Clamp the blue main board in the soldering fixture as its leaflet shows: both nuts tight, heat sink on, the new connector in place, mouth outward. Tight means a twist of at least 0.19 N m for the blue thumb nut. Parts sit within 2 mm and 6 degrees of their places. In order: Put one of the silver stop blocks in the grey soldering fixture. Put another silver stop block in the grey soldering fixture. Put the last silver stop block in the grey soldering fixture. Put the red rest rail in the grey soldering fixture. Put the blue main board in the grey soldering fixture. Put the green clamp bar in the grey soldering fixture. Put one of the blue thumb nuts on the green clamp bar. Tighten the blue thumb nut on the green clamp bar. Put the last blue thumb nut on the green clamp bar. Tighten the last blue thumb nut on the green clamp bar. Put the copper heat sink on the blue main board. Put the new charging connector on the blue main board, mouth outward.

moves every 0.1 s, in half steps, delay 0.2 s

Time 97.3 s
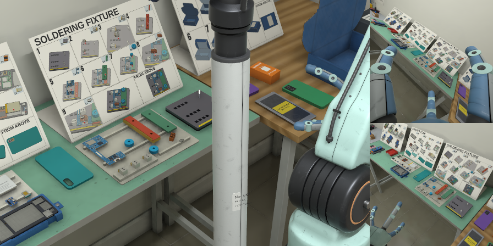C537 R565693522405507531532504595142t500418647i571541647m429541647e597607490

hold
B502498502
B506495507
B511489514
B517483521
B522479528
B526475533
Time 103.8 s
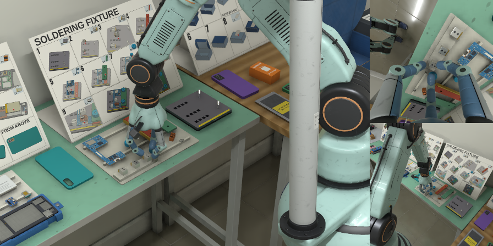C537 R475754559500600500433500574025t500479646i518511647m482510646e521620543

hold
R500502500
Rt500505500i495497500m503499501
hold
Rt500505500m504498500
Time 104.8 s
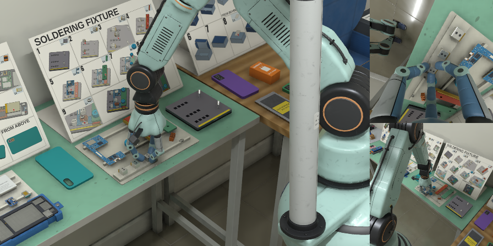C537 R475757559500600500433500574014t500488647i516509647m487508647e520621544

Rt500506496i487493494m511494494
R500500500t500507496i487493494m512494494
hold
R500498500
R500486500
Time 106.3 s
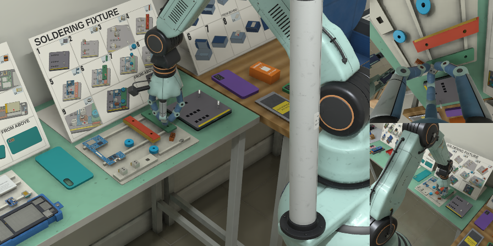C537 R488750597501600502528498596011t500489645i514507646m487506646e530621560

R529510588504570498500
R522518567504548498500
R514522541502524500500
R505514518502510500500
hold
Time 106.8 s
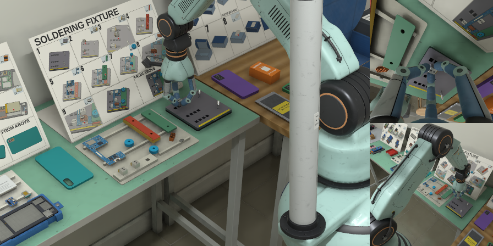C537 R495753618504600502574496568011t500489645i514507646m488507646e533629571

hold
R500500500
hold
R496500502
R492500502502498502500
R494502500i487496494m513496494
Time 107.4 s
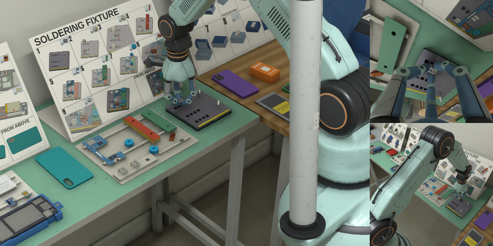C537 R495754619504600503574495567011t500489645i514507646m488507646e533630571

R498504500
hold
R502504500
R502504500
R500504500
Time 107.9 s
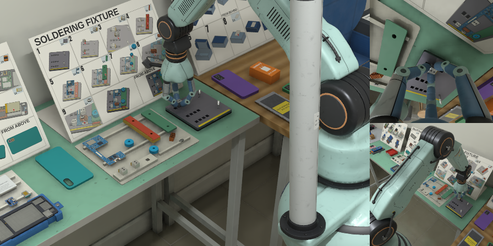C537 R494755619503600504574495567011t500489645i513508646m488507646e532630571

R500504500
R500504500
R500504500t500505498m513497493
R500504500
hold
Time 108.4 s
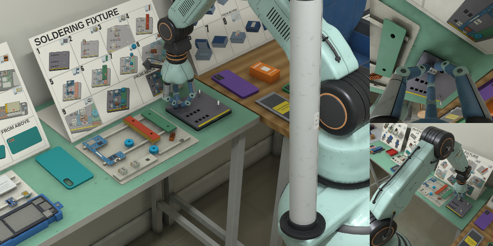C537 R495756619503600504574495567011t500489645i513508646m488507646e532631571

hold
R498502500t500502499i494498497m507498497
Rt500499500i499500500m500499500
Rt500498500i502501500m498501500
R498500500t500496500i504502500m497502500
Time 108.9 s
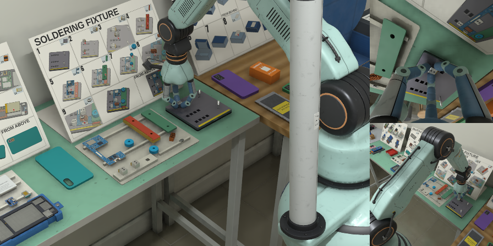C537 R494756619503600504574495567011t500489645i514508646m487507646e532631571

R498492500
R500484500
R500478500i500500501m499501500
R500480500t500498500i499500500
R500488500t500497501i499500500
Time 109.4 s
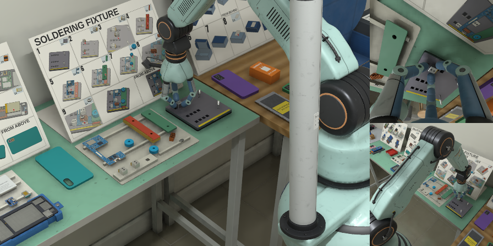C537 R494754619503600504574495567019t500484646i517510646m484509646e533629570

Rt500497501
hold
hold
R493488478500488500500t500499500
R481478453500472500500i501500500m499501500
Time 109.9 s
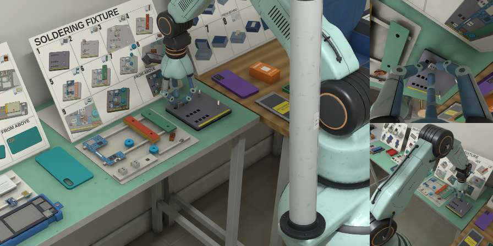C537 R494752619503600504574495567021t500481646i517510647m483509646e533629570

R469480424498450500500t500499500
R462490402496432500500
R458496394496426502500
R455500390496424502500t500499500
R455500388496422500500
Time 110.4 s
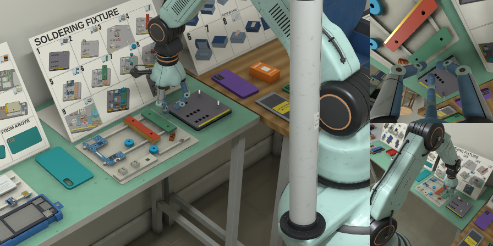C537 R486748598501600503532497595023t500480646i517510647m483510646e530621559

R457500390496422500500
R457500390496422500500
R458500392496424498500
R462504404498434498500
R467508416498442500500
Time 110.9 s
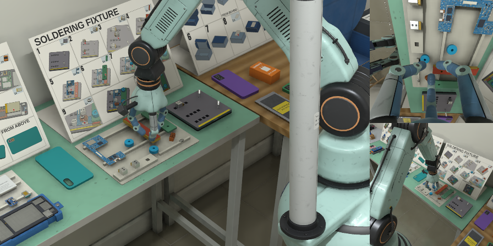C537 R474748567500600501460499591024t500479646i517510647m483510646e524618545

R476512439496462500500
R484514461498482500500
R491510481498494500500
hold
hold
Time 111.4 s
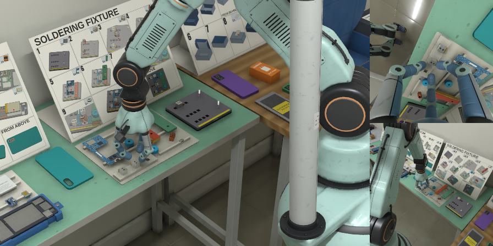C537 R468751552500600500433500574024t500479646i517510647m483510646e519620539

R500500500500500500500
hold
R500504500
R502514500
R502524500
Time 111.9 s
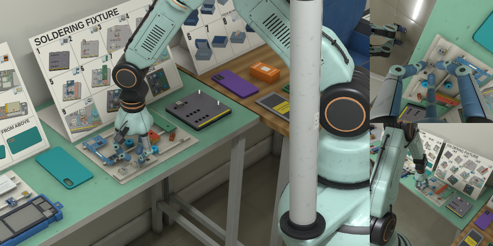C537 R468751552500600500433500574024t500479646i517510647m483510646e519620539

R500526500
R500522500
R500512500
hold
R500500500
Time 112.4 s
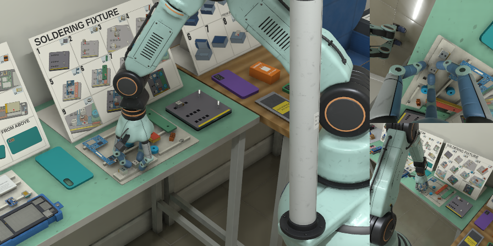C537 R468757552500600500433500574024t500479646i517510647m483510646e516623540

Rt500505500i495498500m504498500
hold
Rt500505500i495498500
Rt500505500i500500499m504498500
Rt500505500i500500499m502499500
Rt500505500m499500500
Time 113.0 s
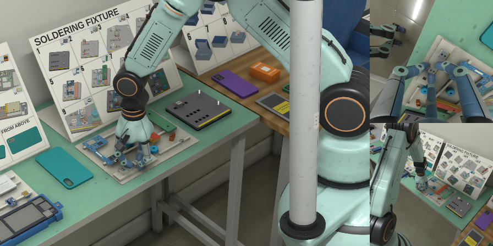C537 R468757552500600500433500574016t500485646i515508647m486508647e516623540

Rt500500499i498499499m502499499
Rt500502498i493496497m506496497
Rt500505497i490495496m509495496
Ri492496496
hold
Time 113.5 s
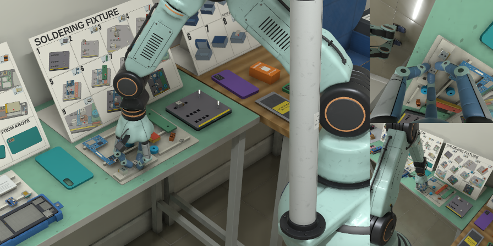C537 R468757552500600500433500574012t500488646i514507646m487507646e516623540

hold
hold
hold
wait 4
R500486500
R504474506500504500500
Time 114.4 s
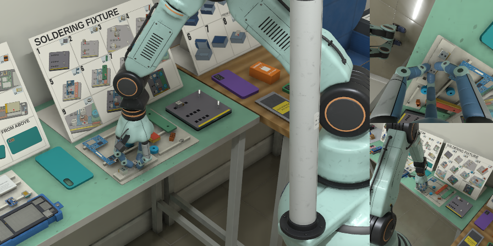C537 R468757552500600500433500574011t500489646i514507646m487507646e516623540

R526468531502526500500
R550472559502550500500
R565482578502570502500
R573492590502584502500
R576498592502588500500t500505498i492496497m510497496
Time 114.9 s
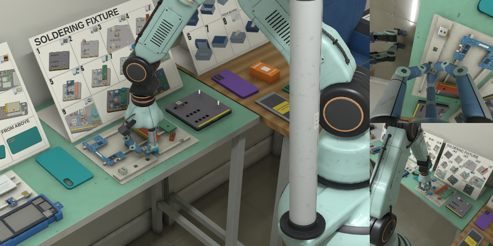C537 R479750566499600501471499596011t500489646i514507646m487507646e525617544

R574500592502586500500t500506497i491495496m511496495
R578500594504588498500i489495495m512495494
R576500592504586498500t500506497m511495494
R569504584502580498500
R565510578502572498500
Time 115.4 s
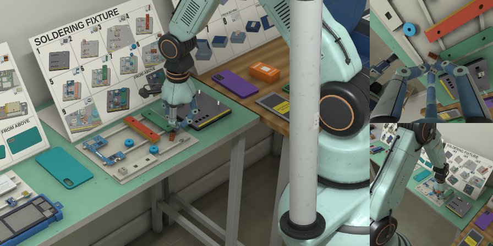C537 R498750589500600502544498590010t500490645i514507646m488507646e535615556

R545518555502548498500
R528522534502526498500
R513516515502510498500
hold
R500500500502500500500
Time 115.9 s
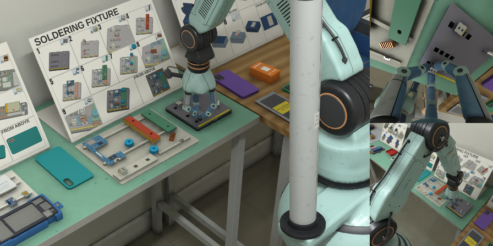C537 R510754603503600502576497565010t500490645i514507646m488507646e539619565

hold
hold
hold
R500500500500496500500
R500500500500492500500
R500502500
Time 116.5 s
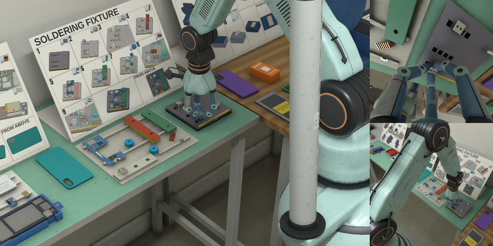C537 R510754603503600503576496565010t500490645i514507646m488507646e538619564

R500504500
R500504500
R500504500
Ri488496494
R500504500
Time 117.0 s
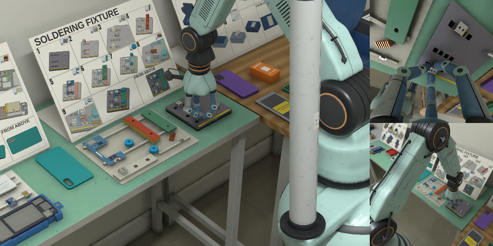C537 R510755603503600503574496567010t500490645i514507646m488507646e538619565

R500506500
hold
R500504500
R500504500
hold
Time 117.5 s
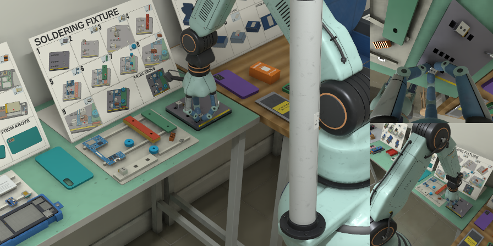C537 R510756603503600503574496567010t500490645i514507646m488506646e538620565

R500502500
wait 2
Rt500504498i491497496m509497496
R498500498t500501500i497499499m503499499
Rt500499500i501501500m499500500
R498498498t500497500i503501500m497501500
R500492500t500495500i503502500m497502500
R500484500t500496500
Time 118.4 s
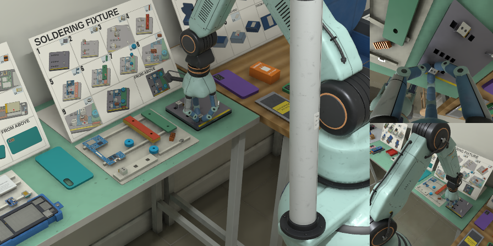C537 R509756602503600503574496567013t500489646i515508646m486507647e538620565

R500478500t500496500i501501500
R500478500t500497500i499500500
R500488500t500497501i499500500m499501500
R500496500
Rt500498501
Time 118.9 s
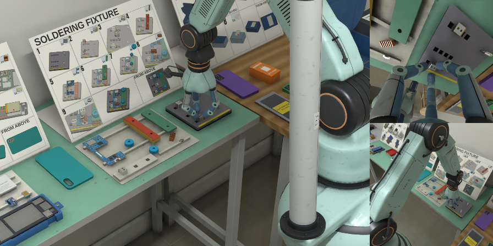C537 R509751602502600503574496567020t500483646i517509646m484509647e539617563

hold
R498498498500496500500
R485488483500486500500
R468480462500474500500i501500500
R446482437500452500500
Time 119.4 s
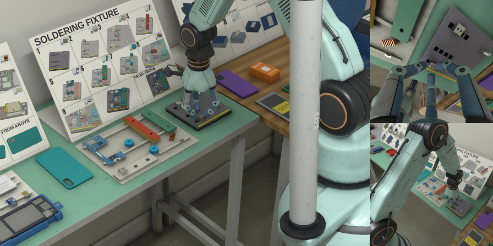C537 R508750601502600503571496571022t500481647i517509646m483509647e539616562

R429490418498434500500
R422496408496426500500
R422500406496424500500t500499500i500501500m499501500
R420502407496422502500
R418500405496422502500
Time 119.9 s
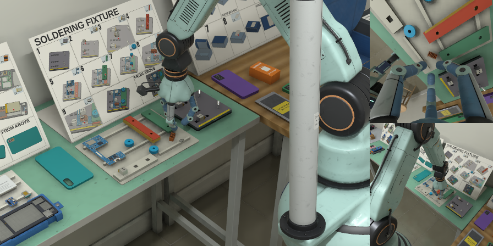C537 R489748579501600503518497598023t500480647i517510646m483510647e531614550

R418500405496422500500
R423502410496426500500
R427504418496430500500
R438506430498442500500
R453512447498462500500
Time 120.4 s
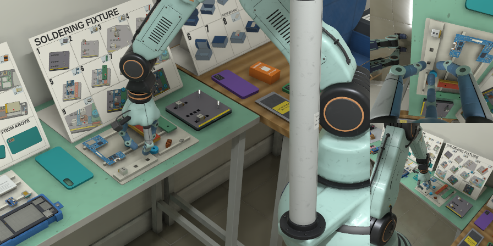C537 R468748554500600501449499586024t500480647i517510646m482510647e521618539

R468516464498480500500
R485512483
hold
R500500500500500502500
hold
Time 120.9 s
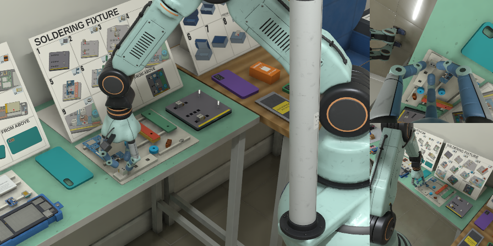C537 R460751545500600500433500574024t500480647i517510646m482510647e515622535

hold
R500514500
R500528500
R500528502
R502522502
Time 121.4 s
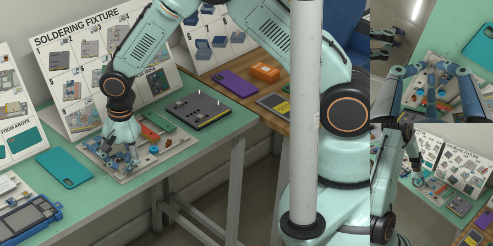C537 R460754545500600500433500574024t500480647i517510646m482510647e514624535

R500512500
hold
hold
Rt500505500i496497500m504498500
hold
Rt500505500m504497500
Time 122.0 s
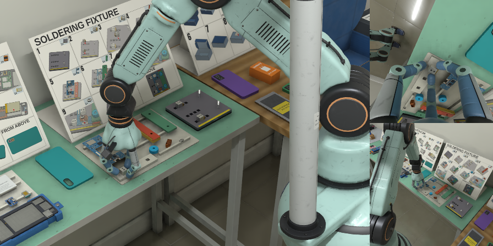C537 R460757545500600500433500574024t500480647i517510646m482510647e513625536

Rt500505500m504497500
Rt500505500i500501500m505497500
Rt500505500m501500500
Rt500502499i497499499m503499499
Rt500504497i491495496m507496496
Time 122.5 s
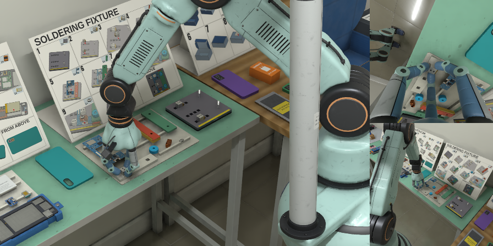C537 R460757545500600500433500574014t500487647i515509647m486507648e513625536

Rt500506496i487492494m511494494
Rt500508496i487492493m513494493
Ri488494494
hold
Rt500506497
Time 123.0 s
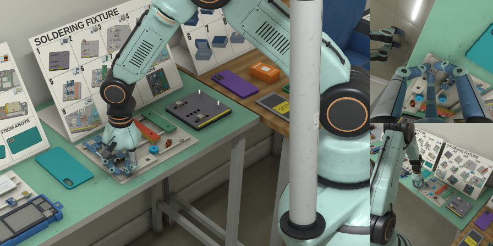C537 R460757545500600500433500574010t500489646i514507646m487506647e513625536

Ri488496494
hold
R500498500
R500486500
R504474506500498500500
R522470529500484500500
R541472558500468500500
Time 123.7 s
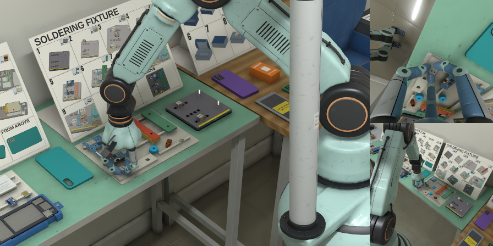C537 R460755545500600500433499574010t500490646i513506646m487507647e514624536

R555482579500454500500
R563492588502444500500i487497494
R563498590502440502500
R564498592502438502500
R566500594502438502500
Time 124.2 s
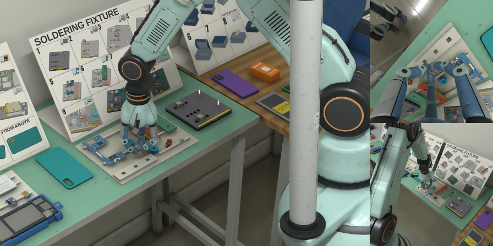C537 R474750564499600501410498543010t500490646i513507646m487507647e524618545

R568500594502438500500
R566500592502438502500
R563500590502438502500
R566500592502438502500
R563502590500440502500
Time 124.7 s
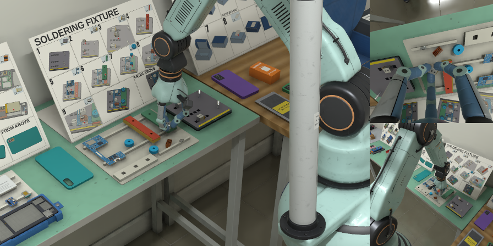C537 R492750590496600500401496485010t500490646i513507646m487507647e534617558

R559506585500444502500
R552510573502452500500
R537516554502468500500
R524520535500484500500t500504498i486497494m513495493
R513512515500494500500
